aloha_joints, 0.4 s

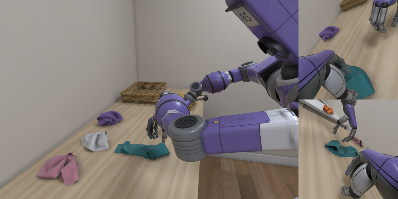R joints 79 87 -71 99 132 -36 -65, 468 -360 868, 14 15 -98, 67 71 21, 28, tips 15 25 124, 21 68 125, 4 69 125, -12 69 122. L joints 105 5 -84 82 57 -67 38, 529 -147 886, -7 7 -100, -75 66 10, 44, tips 15 -18 125, 21 -76 125, 4 -78 125, -13 -78 122. Torso joints 396. Base. Camera 354 653 1333, 25 -92 -30, -97 -26 -3
[1.831, 0.091, -1.468, 1.431, 0.993, -1.169, 0.660, 0.46, 0.015, -0.018, 0.125, 0.021, -0.076, 0.125, 0.004, -0.078, 0.125, -0.013, -0.078, 0.122, 1.386, 1.519, -1.238, 1.721, 2.296, -0.634, -1.134, 0.29, 0.015, 0.025, 0.124, 0.021, 0.068, 0.125, 0.004, 0.069, 0.125, -0.012, 0.069, 0.122, 0.396, 0.000, 0.000, 0.000]

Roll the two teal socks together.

[1.838, 0.011, -1.461, 1.262, 1.043, -1.193, 0.610, 0.41, 0.015, -0.020, 0.125, 0.021, -0.073, 0.125, 0.004, -0.075, 0.125, -0.013, -0.074, 0.122, 1.386, 1.518, -1.238, 1.721, 2.297, -0.634, -1.135, 0.29, 0.015, 0.025, 0.124, 0.021, 0.068, 0.125, 0.004, 0.068, 0.125, -0.012, 0.069, 0.122, 0.396, 0.000, 0.000, 0.000]
